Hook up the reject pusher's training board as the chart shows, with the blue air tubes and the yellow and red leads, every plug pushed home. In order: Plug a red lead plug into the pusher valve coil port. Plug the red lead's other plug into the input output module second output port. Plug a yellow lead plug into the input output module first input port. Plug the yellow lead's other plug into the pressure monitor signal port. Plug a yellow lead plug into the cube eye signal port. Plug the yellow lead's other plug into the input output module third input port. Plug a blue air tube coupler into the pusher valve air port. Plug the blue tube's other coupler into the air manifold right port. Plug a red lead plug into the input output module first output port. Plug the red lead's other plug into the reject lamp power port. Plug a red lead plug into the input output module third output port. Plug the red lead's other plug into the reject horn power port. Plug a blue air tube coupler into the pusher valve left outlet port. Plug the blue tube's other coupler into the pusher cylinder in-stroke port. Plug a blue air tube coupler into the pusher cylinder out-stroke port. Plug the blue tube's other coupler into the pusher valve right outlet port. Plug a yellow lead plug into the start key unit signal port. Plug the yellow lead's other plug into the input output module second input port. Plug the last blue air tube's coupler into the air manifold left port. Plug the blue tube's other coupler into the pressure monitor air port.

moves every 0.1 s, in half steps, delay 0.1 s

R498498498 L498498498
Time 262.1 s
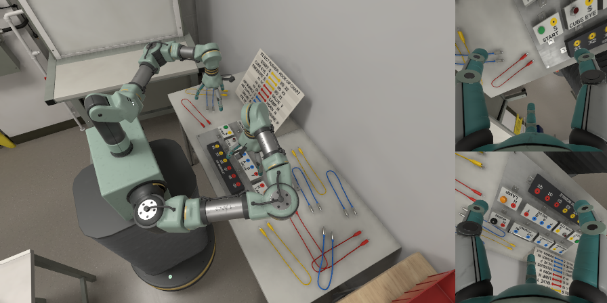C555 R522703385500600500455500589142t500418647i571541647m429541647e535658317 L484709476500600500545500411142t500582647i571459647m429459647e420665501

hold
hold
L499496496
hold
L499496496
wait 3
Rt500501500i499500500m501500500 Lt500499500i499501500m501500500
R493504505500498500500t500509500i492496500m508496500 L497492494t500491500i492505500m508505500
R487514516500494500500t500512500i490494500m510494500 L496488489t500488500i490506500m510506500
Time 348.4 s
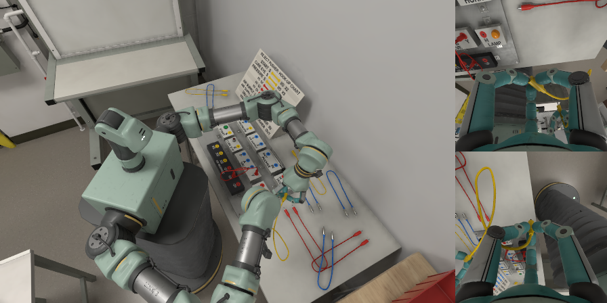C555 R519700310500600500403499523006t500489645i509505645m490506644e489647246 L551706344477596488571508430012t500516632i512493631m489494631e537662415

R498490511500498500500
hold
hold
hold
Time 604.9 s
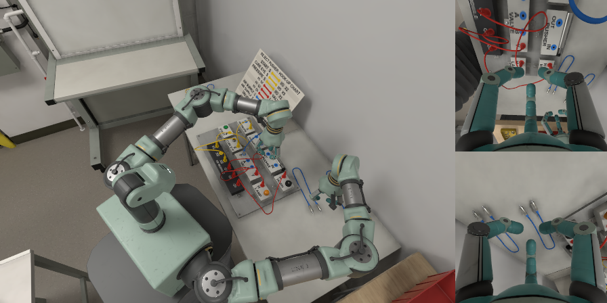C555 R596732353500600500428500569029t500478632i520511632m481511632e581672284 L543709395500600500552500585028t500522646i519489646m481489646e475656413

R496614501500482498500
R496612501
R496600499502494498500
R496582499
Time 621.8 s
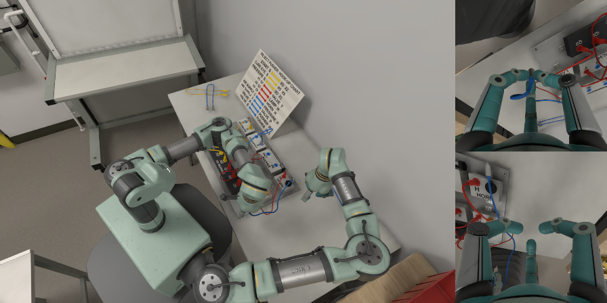C555 R580717351500600500519500402029t500477632i519511632m481511633e579656280 L517723339494599510454488588007t500512645i510494645m491494644e492677396

L517492515
R498496498 L536488530
L550482542
R499496496 L571476557500502498500
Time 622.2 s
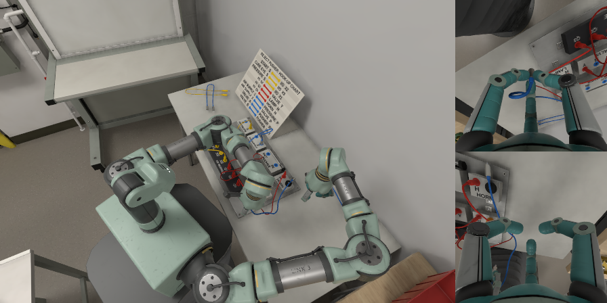C555 R580717351500600500519500402029t500477632i519511632m481511633e579656280 L521722342494599510454488588007t500512645i510494645m491494644e492676397

R501496492 L587470570499504496500
R504496485500498500500 L601464580499512492500
R507494481500496500500 L610458585498520488500
R508494476500494500500 L610452585497532484500
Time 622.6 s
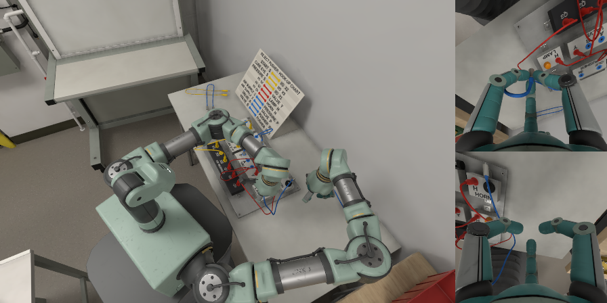C555 R581717349500600500520500402029t500477632i519511632m481511633e579656279 L536717354496599510457490589007t500512645i510494645m491494644e491669399

R511494472500492500500 L605450581496540478500
R513494467500492500500 L596446577498550474500
R514492465500490500500 L589446570499556468500
R516492463500488500500 L581444561502562465500
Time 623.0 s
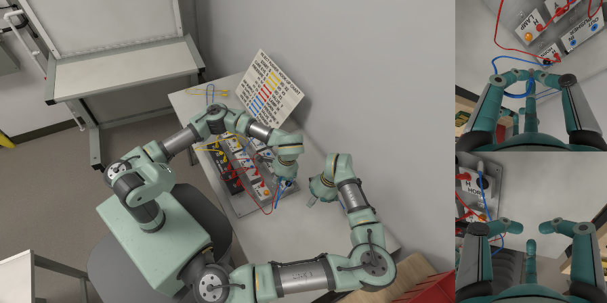C555 R584717345500600500524500403029t500477632i519511632m481511633e580655275 L554709367509599507478496597007t500512645i510494645m491494644e489663399

R516492461500488500500 L574444554504566463500e487504518
R517492459500488500500 L567442547509568460500
R517490459500488500500 L560444543513568457500
R519490458500486498500 L555442537517570455500
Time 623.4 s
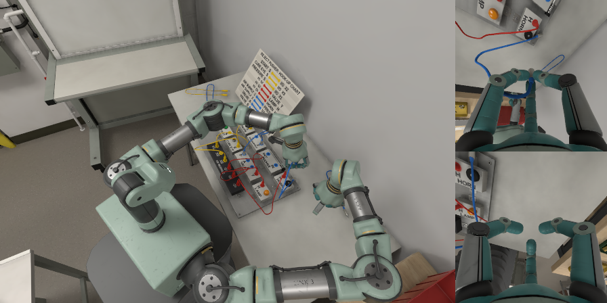C555 R587716338500600500531500405029t500477632i519511632m481511633e580655269 L568700376531595501514494599007t500512645i510494645m491494644e487662402

R519490458500486498500 L550442532520570452500
R519492456500486498500 L545440529526568451500
R519492456500486500500 L541438524530566448500
R519492456500486500500 L536434520536562447500
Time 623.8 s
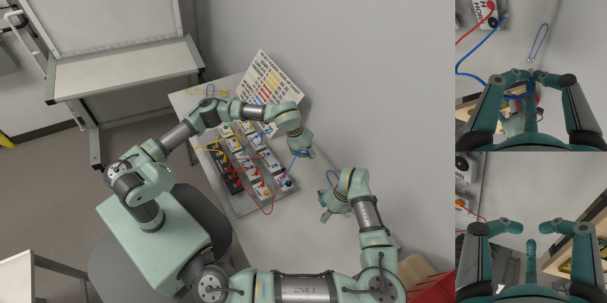C555 R590715331501600500538500408029t500477632i519511632m481511633e579655262 L578691381554584495548474584007t500512645i510494645m491494644e483663407

R519490456500486500500 L533434517538560447500
R519490458498486500500 L529430513542556446500
R517492459498486500500 L526428512544554446500
R517492459500486500500 L523422506547548445500
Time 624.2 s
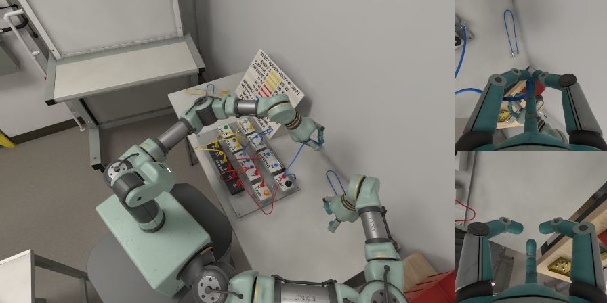C555 R594714324500600500546500411029t500477632i519511632m481511633e578655255 L584680384574566489560442556007t500512645i510495645m491494644e479666412

R518492460500486500500 L521420505547544445500
R516492461500488500500 L518414499546536448500
R514492465500488500500 L515410495545532452500
R511492470500490500500 L513404494541524456500
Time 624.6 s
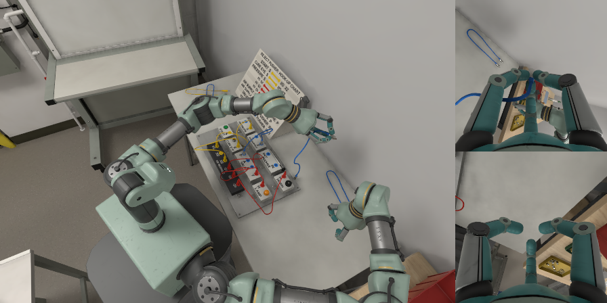C555 R597713317500600500552500415029t500477632i519511632m481511633e577655250 L589666384588545483548415522007t500512645i510495645m491494644e476668415

R510492474500490498500 L511400492536520461500
R506494479 L508396486529514469500
R506496485500494498500 L507396481521510478500
R503496491 L508416462514506485500
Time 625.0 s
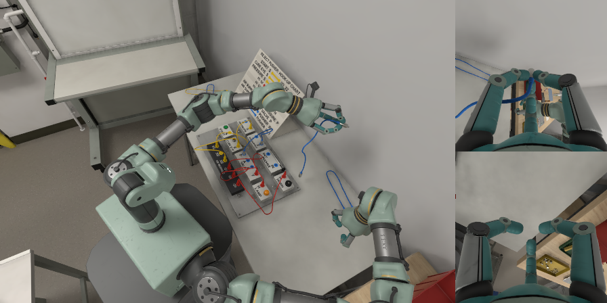C555 R600712313500600500557500418029t500477632i519511632m481511633e577655246 L592650382594529480530405499007t500512645i510495645m491494644e476665414

R499496496500498500500 L511438445
R498496498 L512466429
L515484420
L513494419
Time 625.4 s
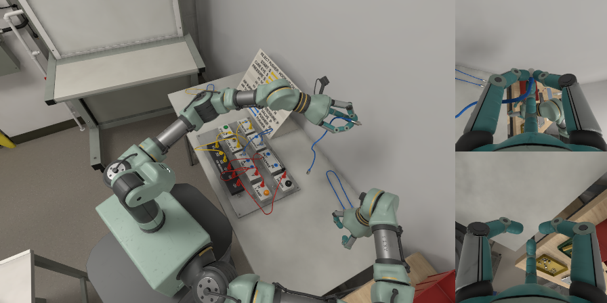C555 R600712312500600500558500418029t500477632i519511632m481511633e576655245 L594640374594526480526403494007t500512645i510495645m491494644e480658409

L513498423
L510496429
L510496437
L507496446
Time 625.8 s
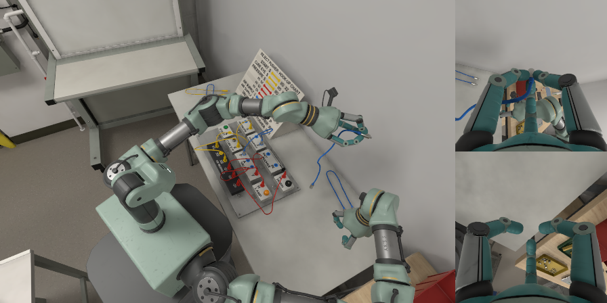C555 R600712312500600500558500418029t500477632i519511632m481511633e576655245 L597640361594526480525403495007t500512645i510495645m491494644e485656403

L506498452
L505498461
L504498467
L502496475
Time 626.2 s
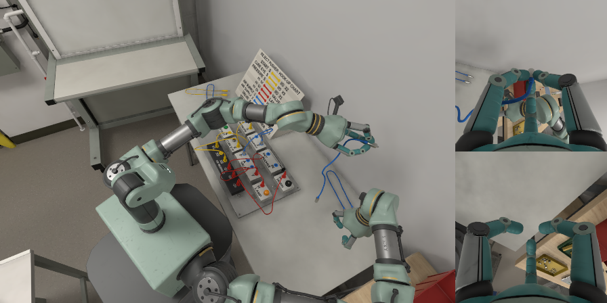C555 R600712312500600500558500418029t500477632i519511632m481511633e576655245 L599640353594526480526403495007t500512645i510495645m491494644e488655398

L499496480
hold
hold
hold
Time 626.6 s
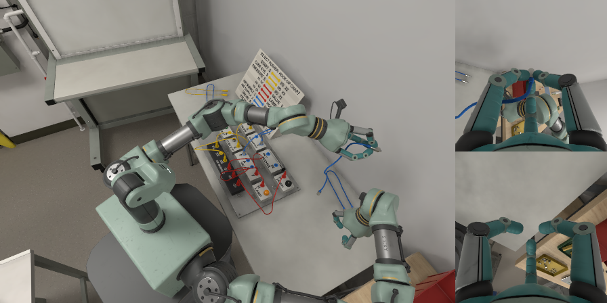C555 R600712312500600500558500418029t500477632i519511632m481511633e576655246 L599640350594526480525403495007t500512645i510495645m491494644e489654396

L496496499
hold
hold
hold
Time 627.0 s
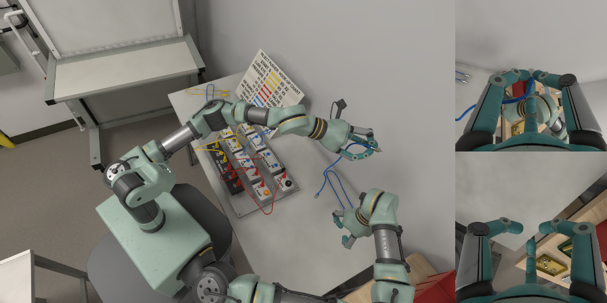C555 R600712312500600500558500418029t500477632i519511632m481511633e576655246 L600640350594526480525403495007t500512645i510495645m491494644e490654396

hold
Li470516475
hold
hold
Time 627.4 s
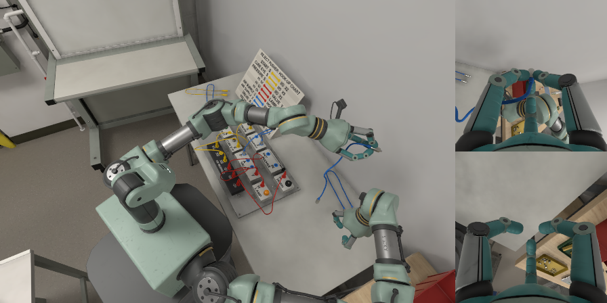C555 R600712312500600500558500418029t500477632i519511632m481511633e576655246 L600640350594526480525403495007t500512645i510495645m491494644e490654396

hold
hold
hold
hold
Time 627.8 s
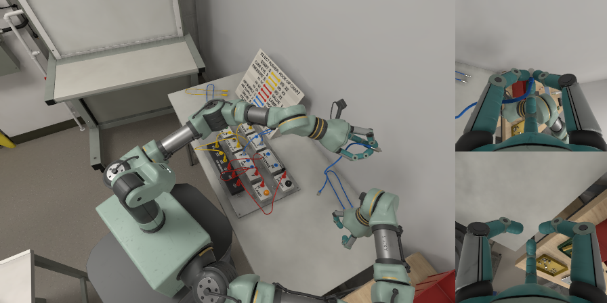C555 R600712312500600500558500418029t500477632i519511632m481511633e576655246 L600640350594526480525403495007t500512645i510494645m491494644e490654396

hold
hold
hold
hold
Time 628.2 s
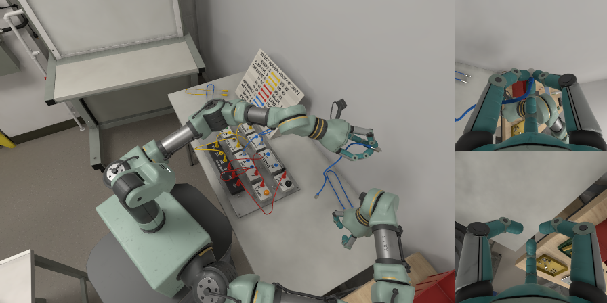C555 R600712312500600500558500418029t500477632i519511632m481511633e576655246 L600640350594526480525403495007t500512645i510494645m491494644e490654396

hold
Lm527518477
hold
hold
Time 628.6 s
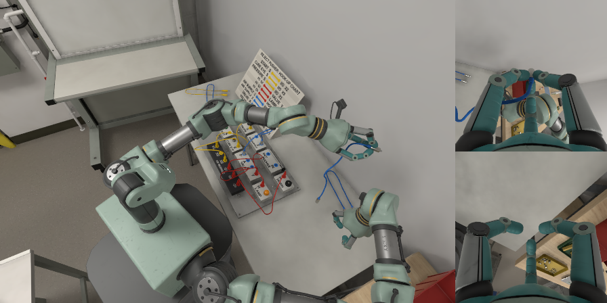C555 R600712312500600500558500418029t500477632i519511632m481511633e576655246 L600640350594526480525403495007t500512645i510494645m491494644e490654396

hold
hold
hold
hold
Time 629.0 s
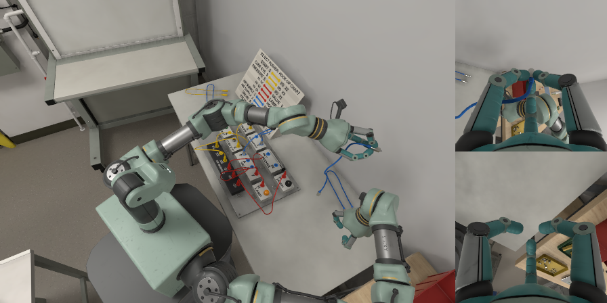C555 R600712312500600500558500418029t500477632i519511632m481511633e576655246 L600640350594526480525403495007t500512645i510494645m491494644e490654396

hold
hold
hold
hold
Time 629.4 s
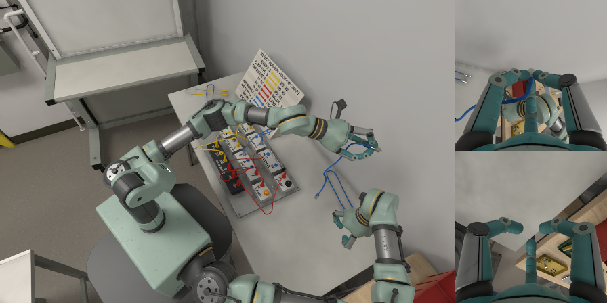C555 R600712312500600500558500418029t500477632i519511632m481511633e576655246 L600640350594526480525403495007t500512645i510494645m491494644e490654396

hold
hold
hold
hold
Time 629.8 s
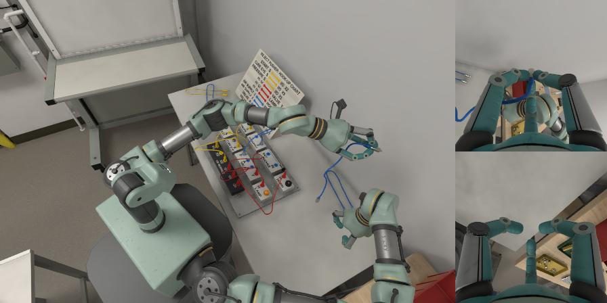C555 R600712312500600500558500418029t500477632i519511632m481511633e576655246 L600640350594526480525403495007t500512645i510494645m491494644e490654396

L496502499
L495510497
L495522497
L496530499
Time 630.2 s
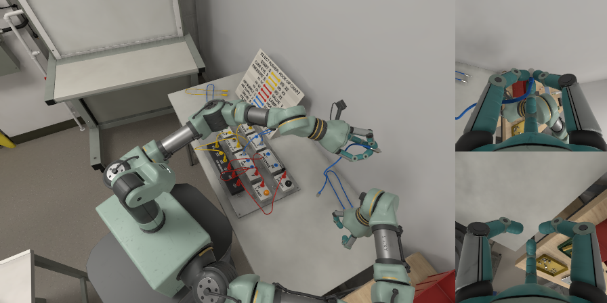C555 R600712312500600500558500418029t500477632i519511632m481511633e576655246 L600641350594526480525403495007t500512645i510494645m491494644e490655396

L496540501
L496548501
L496560499
L494568499
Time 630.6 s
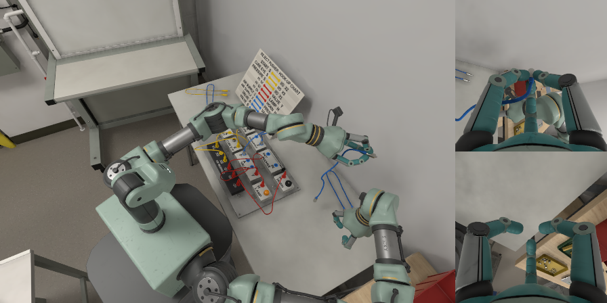C555 R600712312500600500558500418029t500477632i519511632m481511633e576655246 L600648350594526480525403495007t500512645i510494645m491494644e490659397

L484570491
L471564483500502502500
L448554466503504504500
R494496501 L427546452508508509500
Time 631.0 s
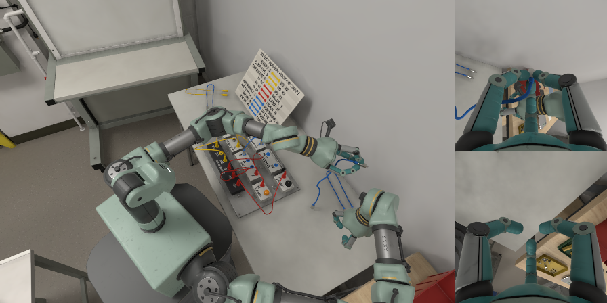C555 R600712312500600500558500418029t500477632i519511632m481511633e576655246 L597660348594526480526404494007t500512645i510494645m491494644e489668400

R492498503 L413542442512514512500
R492498503 L406546439519520517500i469515475
R491500506 L404554439524528522500
R489500508 L404560439527534526500
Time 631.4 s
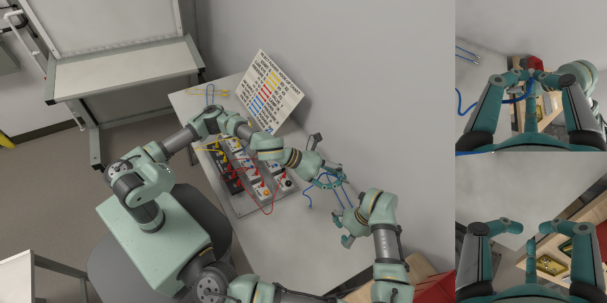C555 R600712313500600500558500418029t500477632i519511632m481511633e576655246 L584668339590534475531406485007t500512645i510494645m491494644e487669404

R486502511 L407566443529540529500
R484502513 L411572442529544529500
R480502516 L414576446530550531500
R479504518 L418578447527552530500
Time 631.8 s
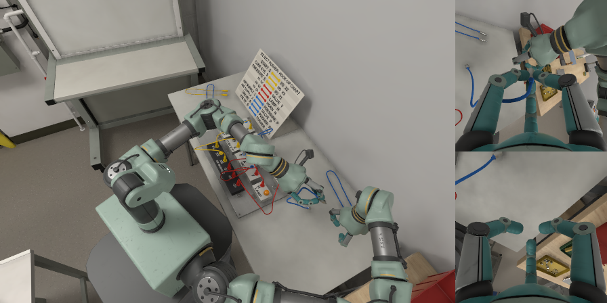C555 R598713315500600500558500418029t500477632i519511632m481511633e577655247 L569680329576553463540416462007t500512645i510494645m491494644e484664406

R473506521 L421580451527556530500
R472506525 L423584452525556528500
R467508530 L425588454521558529500
R461510533 L429592455519558527500
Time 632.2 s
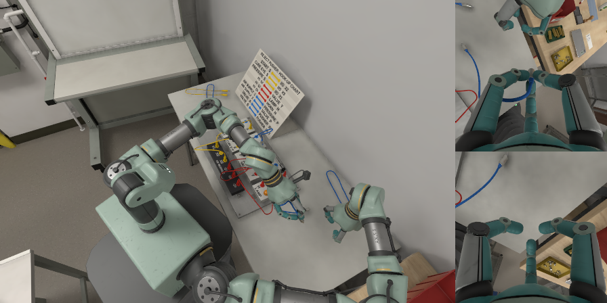C555 R594714318500600500558500418029t500477632i519511632m481511633e577655249 L555695320553571453537431438007t500512645i510494645m491494644e484663406

R454514540 L431596455515558526500
R449514545 L434600457514556522500
R442516552 L436598460509550519500
R438518555 L443594463507542515500
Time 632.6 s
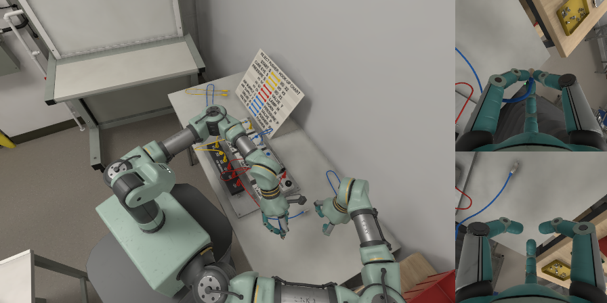C555 R587717325500600500558500418029t500477632i519511632m481511633e579656254 L544712313525581447523442422007t500512645i510494645m491494644e488668402

R436518555 L450586470504532513500
R440518555 L459576475504522510500
R447516548 L470558481501514506500
R458512538 L477542484
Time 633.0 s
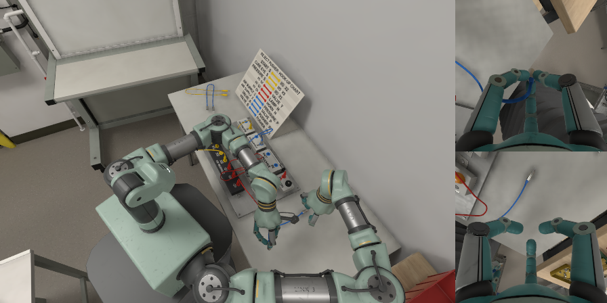C555 R577721334500600500558500418029t500477632i519511632m481511633e580657263 L535726308509584446512445417007t500512645i510494645m491494644e491676398

R471506523 L484524491
R484502513 L489512496
hold
hold
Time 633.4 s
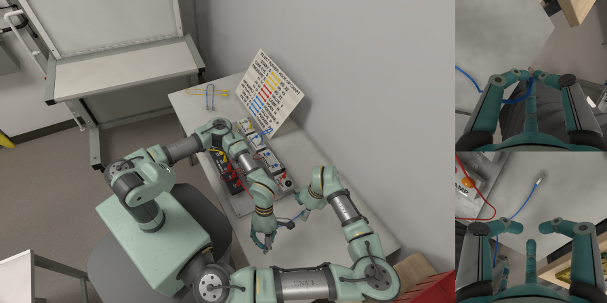C555 R573722338500600500558500418029t500477632i519511632m481511633e580658268 L533731306507583445511445417007t500512645i510494645m491494644e491680397

L498498500
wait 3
R501508504
R508520509
R522544521
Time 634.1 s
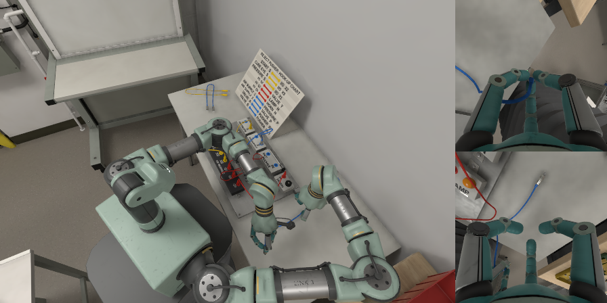C555 R573723339500600500558500418029t500477632i519511632m481511633e580658269 L533731306507583445511445417007t500512645i510494645m491494644e491680398

R533566529
R545592539500502500500
R550610544
R548616543
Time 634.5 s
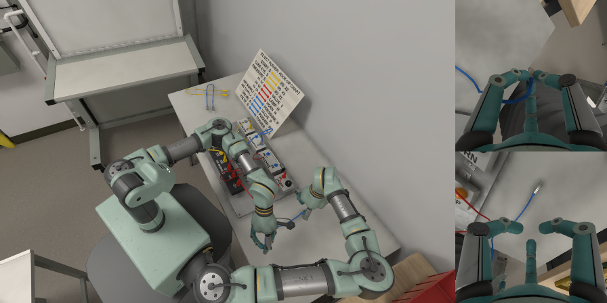C555 R578732343500600500557500418029t500477632i519511632m481511633e581663273 L533731306507583445511445417007t500512645i510494645m491494644e491680397

R543612537
R533602527
R522590521
R512576512
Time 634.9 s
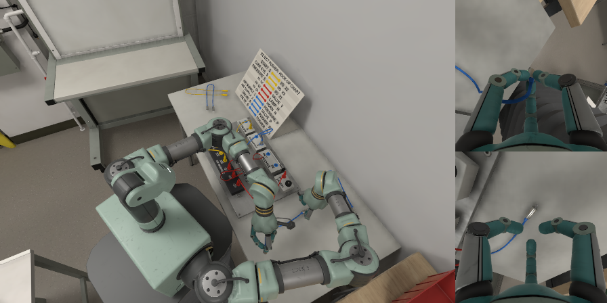C555 R586752349499600500557500418029t500477632i519511632m481511633e581675281 L533731306507583445511445417007t500512645i510494645m491494644e491680397

R503562506
R500544500
R496530499t500504500i497498500m503498500
R498514500t500505500i496498500m504497500
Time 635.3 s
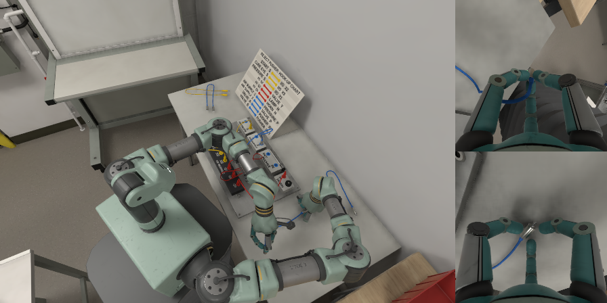C555 R588764351500600500557500418029t500477632i519511632m481511633e581682284 L533731306507583445511445417007t500512645i510494645m491494644e491680397

Ri496498500m504497500
Rt500503501i496498501m504498501
Rt500503501i496498501m504498501
Rt500498501i496498501m499500501
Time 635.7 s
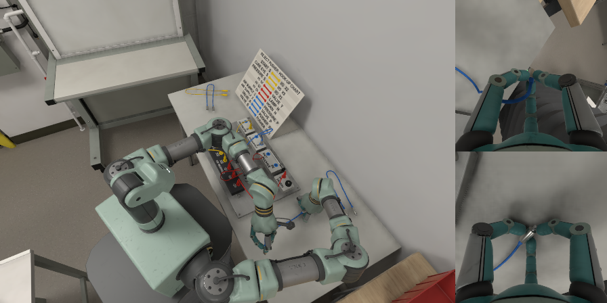C555 R588765351500600500557500418019t500482632i515509632m485509632e580683284 L533731306507583445511445417007t500512645i510494645m491494644e491680397

Rt500499500i500499500m500499500 Li470516475
Rt500503498i497497497m504497497
Rt500507496i494496495m508495495
Rt500508496i491494494m510494494
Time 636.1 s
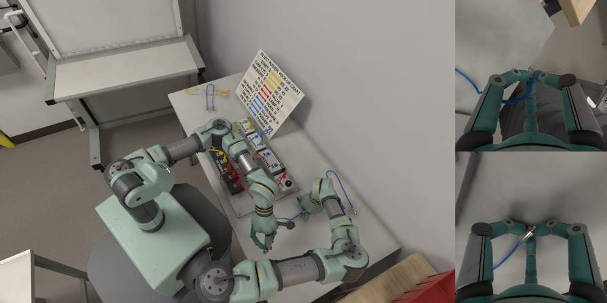C555 R588765351500600500557500418016t500482632i513508632m487508632e580683284 L533731306507583445511445417007t500512645i510494645m491494644e491680397

Rm507495495
Rt500507497m505495497
Ri495494496m503495498
hold
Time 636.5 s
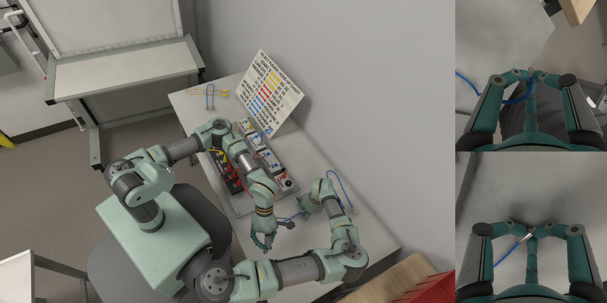C555 R588765351500600501557500418010t500484631i510507630m492507629e580683285 L533731306507583445511445417007t500512645i510494645m491494644e491680397

hold
R497494496
R497488496i495493495m502494497
R497480496
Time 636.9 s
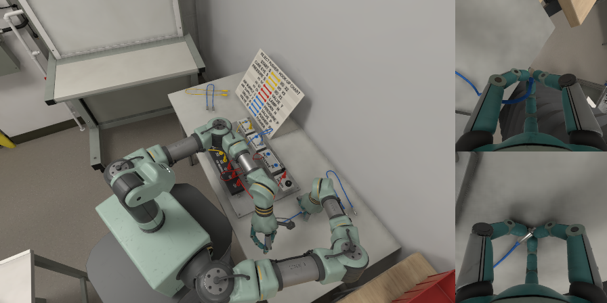C555 R588765351500600501557500418010t500484631i510507631m492507630e580683284 L533731306507583445511445417007t500512645i510494645m491494644e491680397

R496470499t500506497i499495498m499496500
R496452501i499495498 L496490501
R494436503t500507496 L493482507502502498500
R487412516500502500500m499495499 L487460529505506495500
